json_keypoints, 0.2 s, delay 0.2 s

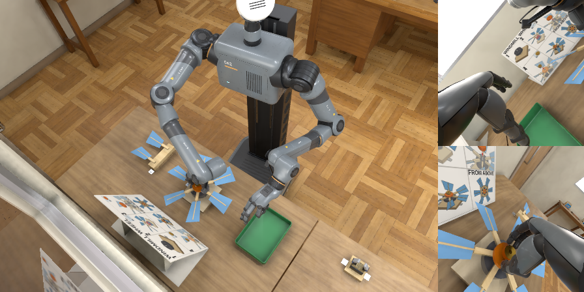R 506 -34 110, 0 1 -100, 4 -100 -1, 35, tips 16 21 124, 26 73 125, 6 73 125, -13 40 66. L 527 264 177, 41 3 -91, -86 35 -37, 96, tips 17 13 122, 29 -106 123, 6 -107 125, -13 -41 67. Base. Camera 948 499 1397, -42 -36 -83, -52 85 -10
{"right": {"points": [506.3, -34.2, 230.1, 504.7, -5.9, 110.3, 506.9, -61.3, 110.0], "thumb": [16.4, 20.9, 123.6], "index": [25.9, 72.9, 124.5], "middle": [5.6, 72.7, 124.7], "ring": [-13.1, 39.9, 66.2]}, "left": {"points": [477.6, 259.9, 286.8, 476.7, 284.1, 155.7, 576.3, 243.1, 198.9], "thumb": [17.0, 13.0, 121.9], "index": [29.1, -106.0, 123.5], "middle": [5.6, -106.9, 124.6], "ring": [-13.1, -40.5, 67.1]}, "base": [0.0, 0.0, 0.000]}

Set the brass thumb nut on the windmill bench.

{"right": {"points": [505.6, -35.2, 229.1, 524.8, -14.7, 109.2, 486.2, -54.5, 109.1], "thumb": [16.5, 21.0, 123.6], "index": [25.5, 73.7, 124.5], "middle": [5.6, 72.8, 124.7], "ring": [-13.2, 40.0, 66.1]}, "left": {"points": [477.7, 259.6, 286.8, 476.8, 283.7, 155.7, 576.4, 242.7, 198.9], "thumb": [16.8, 12.6, 122.0], "ring": [-13.0, -39.8, 67.2]}}
